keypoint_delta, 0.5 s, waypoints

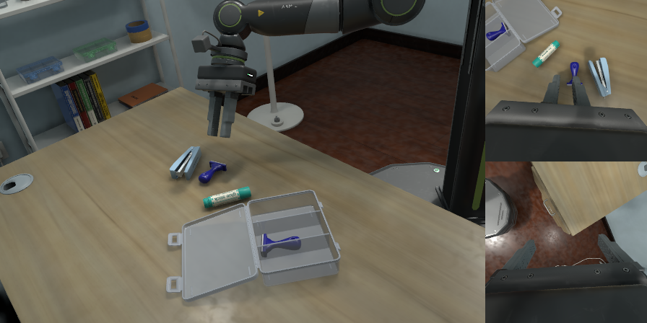R -139 212 1148, -16 94 -31, -94 -25 -25, 110. L -103 425 734, -24 81 -53, -81 13 57, 21. Camera 515, -8 56 82, 99 14 0

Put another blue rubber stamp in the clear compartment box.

R501500499499499500500499501 L483518524505499496508500500
